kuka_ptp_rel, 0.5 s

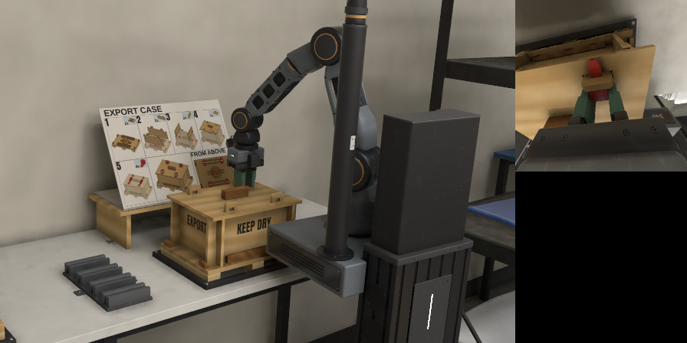R joints -22 12 126 0 42 18, 386 134 198, 0 0 -100, 8 -100 0, 23. Torso joints 548. Base. Camera -1184 1188 748, 79 -55 -26, -56 -83 5

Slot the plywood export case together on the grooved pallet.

PTP_REL {A1 0.01, A2 0.06, A3 -0.03, A4 0.02, A5 -0.02, A6 -0.02}
GRIP(38.0)
